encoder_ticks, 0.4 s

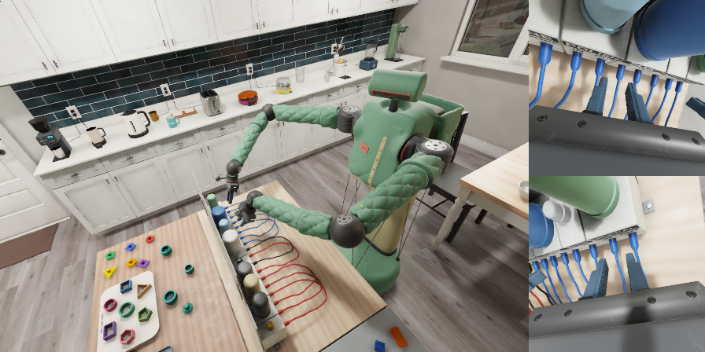R joints 86 63 -102 100 -99 45 -135, 847 -393 110, 42 26 -87, -3 -95 -30, 28. L joints 87 12 -105 88 -118 53 -90, 855 -200 110, 42 -29 -86, -2 -95 31, 28. Torso joints 697. Base. Camera 1055 684 1120, -31 -72 -62, -88 47 -10
3022,2764,886,3182,920,2558,515,28,3040,2187,857,3044,711,2653,1025,28,697,0,0,2048

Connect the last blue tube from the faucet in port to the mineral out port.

3029,2747,891,3262,773,2623,660,28,3078,2285,825,3157,681,2688,1034,28,698,0,0,2048
